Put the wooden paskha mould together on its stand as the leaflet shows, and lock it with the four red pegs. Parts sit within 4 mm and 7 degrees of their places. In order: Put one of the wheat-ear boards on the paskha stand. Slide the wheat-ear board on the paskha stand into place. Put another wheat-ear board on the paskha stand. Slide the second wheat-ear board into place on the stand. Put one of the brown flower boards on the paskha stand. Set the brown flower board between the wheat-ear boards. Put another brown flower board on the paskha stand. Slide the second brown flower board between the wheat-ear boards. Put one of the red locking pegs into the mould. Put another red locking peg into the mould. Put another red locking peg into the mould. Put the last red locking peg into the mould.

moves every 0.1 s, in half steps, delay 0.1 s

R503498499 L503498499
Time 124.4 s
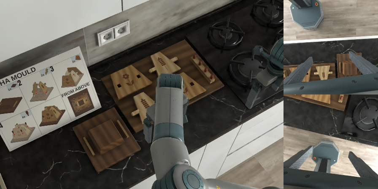C557 R611800441500600500582500557128e676745494 L517791403500600500418500443128e518707319

B502503499
B508510498
B515521495
B523531493
B529539491
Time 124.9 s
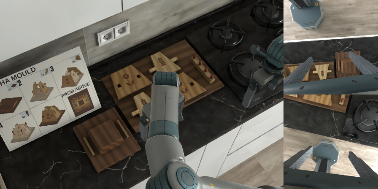C557 R604800442500600500583500556128e668745494 L509791405500600500417500444128e507707322

B534545490
B537550489
B539552489
B538551489
B536548489
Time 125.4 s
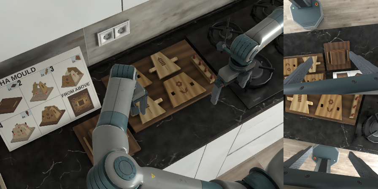C557 R574800446500600500585500553128e641745495 L477792413500600500415500447128e474707329

L507496499 B533544490
B528538491
B522529493
B514519496
B507509498
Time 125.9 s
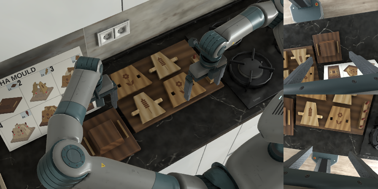C557 R554800449501600500586500550128e625745497 L457792419501600500414501450128e453706335

hold
hold
hold
hold
hold
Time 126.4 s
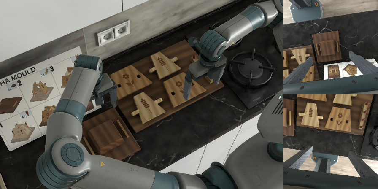C557 R554800449500600500587500550128e623745497 L457791419500600500414500450128e450707336

hold
hold
hold
hold
hold
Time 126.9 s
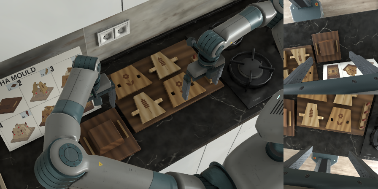C557 R554800449500600500587500550128e623745497 L457791419500600500414500450128e450707336

hold
hold
R503504499e500510500 L503504499e499506506
R505516498e500522500 L505516498e499520506
R505534498e502538501 L505532498e499536506
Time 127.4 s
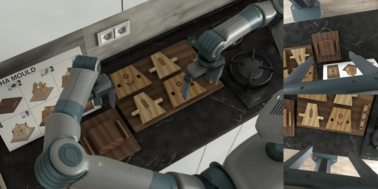C557 R554800449500600500587500550128e623745497 L456792419500600500414500450128e450707336

R503552499e501554503 L503550499e498550508
R502564501e499564502 L503562499e498556508
R503562499e499564502 L503562499e498558508
R503560499e499562502 L503558499e499558506
R504554497e500558500 L503552499e499556506
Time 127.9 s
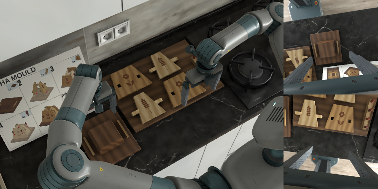C557 R554813449500600500587500550128e622757497 L456804419500600500414500450128e450718336

R504552497e500556500 L504550497e499556506
R503550499e500556500 L503550499e499554506
R503552499e500556500 L503550499e499554506
R503550499e502556501 L503550499e501554507
R503546499e500554500 L503546499e502554505
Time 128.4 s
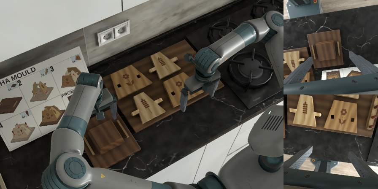C557 R554824449500600500587500550128e622768497 L456815419500600500414500450128e450729336

R503534499e501544498 L503534499e503546504
hold
hold
hold
hold
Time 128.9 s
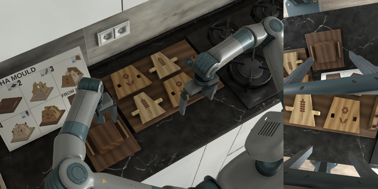C557 R554828449500600500587500550128e622773497 L456819419500600500414500450128e450735336

R486506542505500503495 L510476480504502491471
R468510587511500505489 L513450462510506480460
R454514620513500509500 L516428445513508473460
R448514631513500509495 L515422438515510470460
R446514634513500509500e509518504 L517422439515510470462
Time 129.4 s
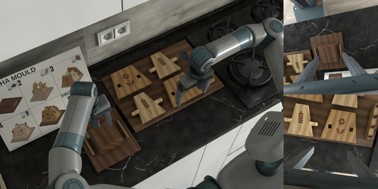C557 R547830465497600505586500550112e624776498 L458810412513599507413514453053e448739323

R446514639514500507495 L516424441515508470487
R446514639514500507500 L516426445515508470500
R446512639513500509494 L514430449514508471500
R446512639513500509500 L512450463509508478500
R446512639512500508500
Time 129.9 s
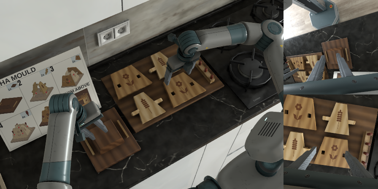C557 R535833492492599513586500550101e624780498 L461796402533593516415536461040e446749307

R445512638513500506500
R445510636513500506500
R445510632511500505500 L503498499500500500500
R449508620511500505500
R464506585 L504498497
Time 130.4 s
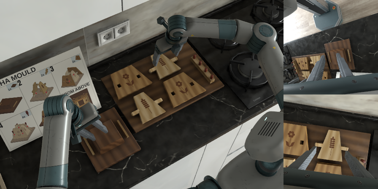C557 R524836520489598519586500550101e615782497 L461795401535592516416538462040e445750307

R481502547
R495498520
hold
hold
hold
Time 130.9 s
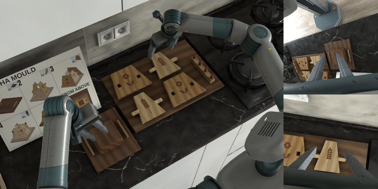C557 R521836526488597521586500550101e612782496 L461795401535592516416539462040e445750307

hold
hold
R504496497 L505496498
hold
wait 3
R503530499499500502500
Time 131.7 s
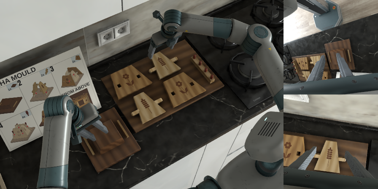C557 R521836525488597521586500550101e612782496 L461795401535592516416539462040e445750307

R503558499
R503576499
R502572501
R503562499
R504552497
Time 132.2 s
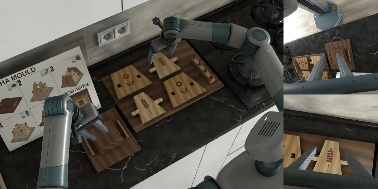C557 R521847526488597521586500550101e613788497 L461795401535592516416538462040e445750307

R504534497
R503518499
hold
R503500499500502500460
R503498499500502500460
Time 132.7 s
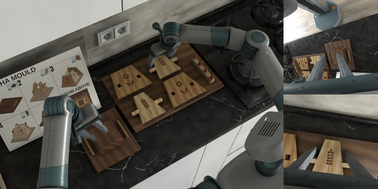C557 R521853525488597521586500550089e613792497 L461795401535592516416539462040e445750307

R503498499500500500460
R503498499500500500490
R503496499500500500490
R503496499500500500490
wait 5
R495474502512494508500
R488452505521486515500
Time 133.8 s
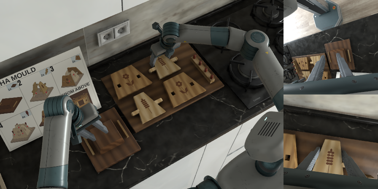C557 R521853526488597521587500550076e613792497 L461795401535592516416539462040e445750307

R482438504530478521500
R480440499530472521500
R477448497527468522500
R477456497527466522500
R479462498524466523500
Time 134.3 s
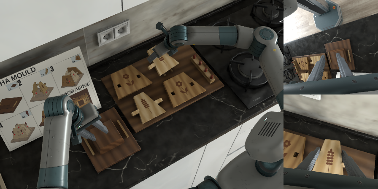C557 R516842526468587536575501566076e623789499 L461795401535592516416539462040e445750307

R480466499523466525500
R482468500522466527500
R483470503522466527500
R483472503521466529500
R482472504519468530500
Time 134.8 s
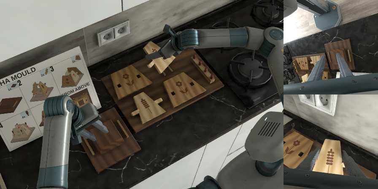C557 R511836527444573539557501582076e634793501 L461795401535592516416539462040e445750307

R474466498515470528500
R462458487513474524500
R445450457509478518500
R431446428504480515500
R430450398502480514500
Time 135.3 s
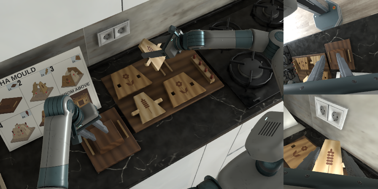C557 R502828522427560532541501591076e636796501 L461795401535592516416538462040e445750307

R436458383502480514500
R444466371502478514500
R449472365499478515500
R453476360499476515500
R456480360499476515500
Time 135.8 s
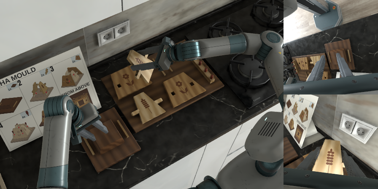C557 R490821496417552521527504596076e628798500 L461795401535592516416538462040e445750307

R460482357501474516500
R461484358501474516500
R464486357501472516500
R466488358500472518500
R467486356500472518500
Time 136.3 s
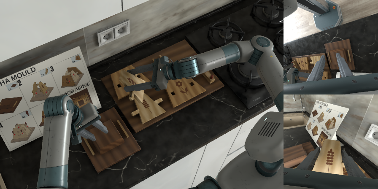C557 R482818468410543505508506599076e619804498 L461795401535592516416539462040e445750307

R468488354500472518500
R468486354500472518500e441536479
R468488354499470520500
R468486354501470521500
R468486354501468521500
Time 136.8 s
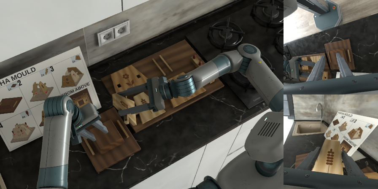C557 R474817438406531487488505599076e607812494 L461795401535592516416538462040e445750307

R468484354501468521500
R467484356501466521500
R468482359500466522500
R470482369500466522500
R479486407499476515500
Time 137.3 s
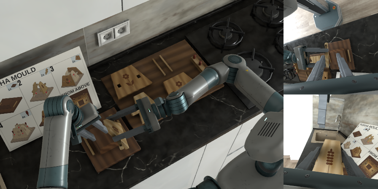C557 R467814409408517465465501593076e593820486 L461795401535592516416538462040e445750307

R491492451500486509500
R500494482
hold
hold
R503498499
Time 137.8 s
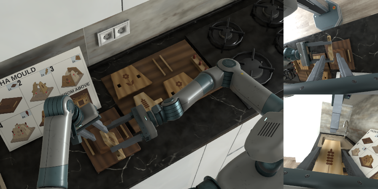C557 R465813403410514459459500591076e590820484 L461795401535592516416538462040e445750307

L508514502
L518540509499500502500
L525562513498500504492
L529570514
L524556510
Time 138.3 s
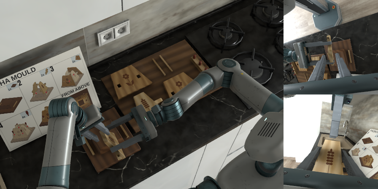C557 R465813403410514459459500591076e590820484 L464803403534593515415537462032e445751308

L515534505
hold
hold
L504498500500500500468
hold
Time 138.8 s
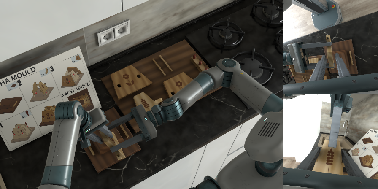C557 R465813403410514459459500591076e590820484 L465808403534593515415537462031e444752308

hold
hold
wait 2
R503498499500500500524
hold
hold
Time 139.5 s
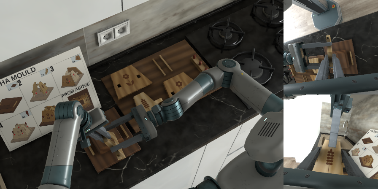C557 R465813403410513459459500591098e590821484 L466808403534593515415537462013e444752309

hold
R518496504 L500498496
R546492516 L490498493
R567488527500502500500 L486500493502506501500
R576488531499504497500 L483498494502516501500
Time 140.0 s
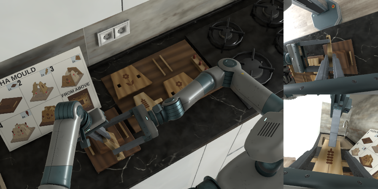C557 R469812405410514459459500591100e595821487 L464808403534593515415537462013e444753308

R564490529497508492500 L485498499502530501500e491504527
R542496523496512487500 L485498504502540501500
R525500517494518481500 L485498508504546502500
R515504514495520479500 L486498511504548502500
R513504513493522479500 L487498516504548502500
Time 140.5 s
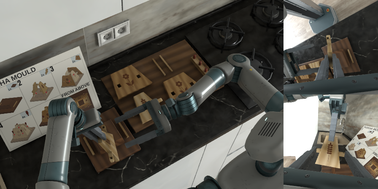C557 R479811410408520466467505594100e600819489 L461808403536593508409537483013e442752314

R514504516493524479500 L488498519504550502500
R515504519493524479500 L491498522504550502500
R517504520494524477500 L493498523504550502500
R517506520494524477500 L493498523504548502500
R518506522494524477500 L496498522504548502500
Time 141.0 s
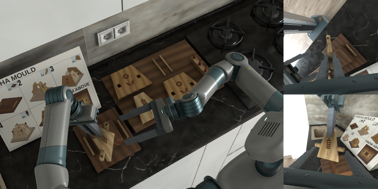C557 R481813414408533480484514598100e596814489 L458808408536593497408536517013e442749326

R519506525493524479500 L496500521504548502500
R520508528493522479500 L500500518503550504500
R522510531493522479500 L500500518503550504500
R523510534494522477500 L500500513504550502500
R525512539494524477500 L500500513504548502500
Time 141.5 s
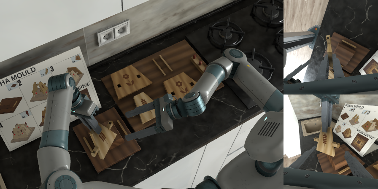C557 R484815419411545492501520598100e593809488 L457809411533594488418534545013e443747334

R525514544494524477500 L499502511504548502500
R527516549494524477500 L501502512504548502500
R526518555493524479500 L500502509504550502500e500506540
R526520560493524479500 L503500508502550501500
R524522559491524478500 L501500507504550502500
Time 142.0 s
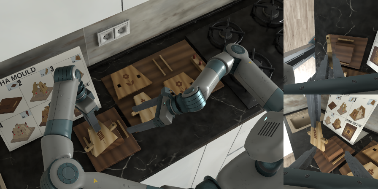C557 R489818429420560504522523595100e594802490 L456810414525595480441532574013e444747343

R524522559494524477500 L501500507502548501500
R522522558494524477500 L501500507504548502500e512488530
R521522557494524477500 L499502506504548502500e514480530
R520522555494524477500 L499502506504550502500
R519520552493524479500 L499500506504550502500
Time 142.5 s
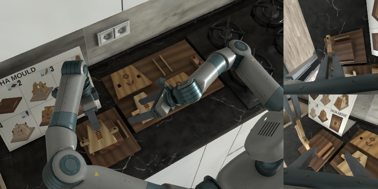C557 R493823442432572513541523588100e595798490 L455811416516595474469530590013e445744348

R518520549493524479500 L499500506503550504500
R516520548493524479500 L500502504504550502500
R515520546494522477500 L500502504504550502500
R516518544494522477500 L500502504502548501500
R515518541492524476500 L499500506502548501500
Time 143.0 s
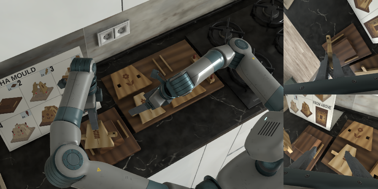C557 R495828452447583519559519579100e594795490 L455811417505596473503527596013e446744351

R516516539493524479500 L499500506503548504500
R515516537493524479500 L501500507504550502500
R515516537493524479500 L502500505504550502500
R514516534494524477500 L502500505504550502500e507488504
R514516534494524477500 L500502504504548502500
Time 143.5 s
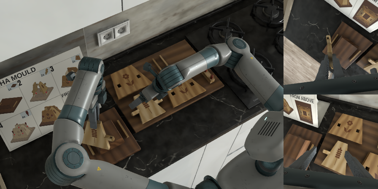C557 R498832460465591522573512567100e591792488 L454812419495597474535526590013e446743351

R513514531493522479500 L499500506504548502500
R515514532493522479500e479474487 L500502504502548501500
R514512534493524479500e484464487 L499500506502550501500
R512510526496520482500 L502502505501550503500
R508504515496512489500 L502502505504550502500
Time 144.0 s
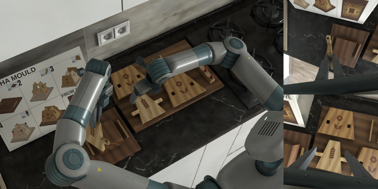C557 R500835467484596521585503553100e587787486 L453813420486597480564525573013e446743350

L502502505504548502500
L502506505504544502500
L504520504502534501500
L504542504502522501500
L505546503
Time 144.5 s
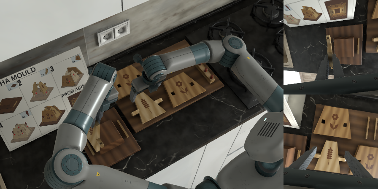C557 R501836468488597521586500550100e587786485 L453816421480597487583524551013e445745348

L504534500
hold
hold
hold
hold
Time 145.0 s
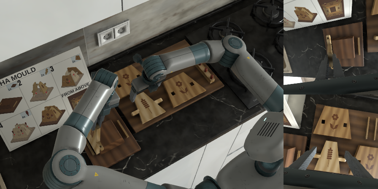C557 R501836468488597521586500550100e587786485 L453821421479597488584524549013e444747348

R503530499 L503510499
R502560501 L504522500
R502576501500502500500 L503528499
R502572501 L503526499
R503560499
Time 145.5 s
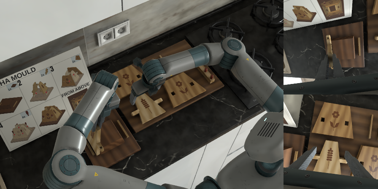C557 R500845469488597521587500550100e587792486 L453825421479597488584524549013e444749348

R504552497 L502506496
R504534497
hold
R503504499 L503498499
R503498499500500500460
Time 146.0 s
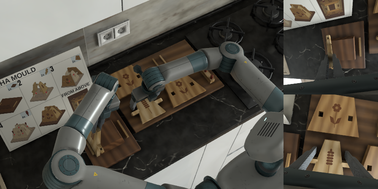C557 R500853468488597521587500550100e587796486 L453826421479597488584524549013e443749348

R503498499500500500460
R503498499500500500460
R503498499500500500490
R503498499500500500490
R503498499500500500490
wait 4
L503498499501500498517
hold
